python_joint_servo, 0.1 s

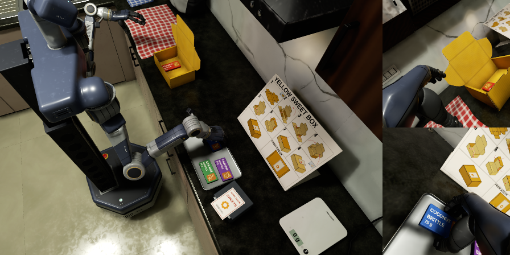R joints 74 29 -61 102 27 -77 1, 482 -355 20, 0 0 -100, 100 -10 0, 63, tips 15 8 124, 21 86 126, 4 85 125, -12 86 122, -28 88 109. L joints 92 27 -33 108 89 -90 -49, 397 379 193, 54 -29 -79, -70 37 -61, 96, tips 15 12 123, 21 -105 124, 4 -106 126, -13 -107 122, -28 -105 102. Torso joints 598. Base. Camera 114 -841 1067, 25 48 -84, 89 -46 0
right.servo_j([1.297, 0.498, -1.063, 1.773, 0.466, -1.342, 0.011])
right.gripper.move(0.063)
right.move_thumb(0.015, 0.008, 0.124)
right.move_index(0.021, 0.086, 0.126)
right.move_middle(0.004, 0.085, 0.125)
right.move_ring(-0.012, 0.086, 0.122)
right.move_little(-0.028, 0.088, 0.109)
left.servo_j([1.610, 0.464, -0.578, 1.886, 1.558, -1.579, -0.856])
left.gripper.move(0.096)
left.move_thumb(0.015, 0.012, 0.123)
left.move_index(0.021, -0.105, 0.124)
left.move_middle(0.004, -0.106, 0.126)
left.move_ring(-0.013, -0.107, 0.122)
left.move_little(-0.028, -0.105, 0.102)
torso.move(0.598)
base.move(0.000, 0.000, 0.000)

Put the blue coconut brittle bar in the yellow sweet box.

right.gripper.move(0.058)
right.move_thumb(0.015, 0.012, 0.124)
right.move_index(0.021, 0.082, 0.126)
right.move_middle(0.004, 0.081, 0.125)
right.move_ring(-0.012, 0.082, 0.122)
right.move_little(-0.028, 0.084, 0.109)
left.move_little(-0.028, -0.105, 0.103)
